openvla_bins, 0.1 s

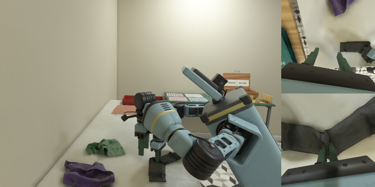R 98 378 1140, -3 98 19, -47 15 -87, 9. L 14 233 848, -2 98 18, 32 -16 93, 60. Base. Camera 597, 3 -98 -19

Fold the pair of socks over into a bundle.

128 128 128 128 128 129 10 128 128 128 128 128 128 139 128 128 128
